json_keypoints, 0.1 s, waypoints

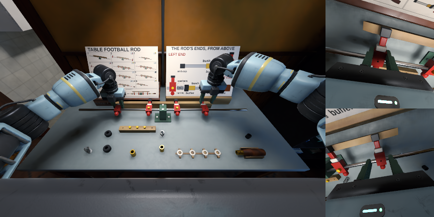R 556 -242 1025, 2 0 -100, 0 -100 0, 48. L 558 255 978, 1 -1 -100, 0 -100 1, 33. Base. Head 0 46. Camera 112 0 1430, 69 0 -72, 0 -100 0
{"right": {"points": [554.1, -241.7, 1144.8, 556.2, -207.7, 1024.8, 556.1, -276.0, 1024.9]}, "left": {"points": [557.0, 256.0, 1098.4, 558.0, 229.0, 978.6, 558.0, 281.7, 978.3]}, "base": [0.0, 0.0, 0.000], "head": [-0.001, 0.807]}

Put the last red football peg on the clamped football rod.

{"right": {"points": [554.1, -241.4, 1145.2, 555.9, -207.5, 1025.1, 556.1, -275.7, 1025.2]}, "left": {"points": [556.6, 245.4, 1098.4, 557.9, 234.4, 978.5, 558.0, 254.4, 978.3]}, "base": [-0.7, 0.4, 0.000]}
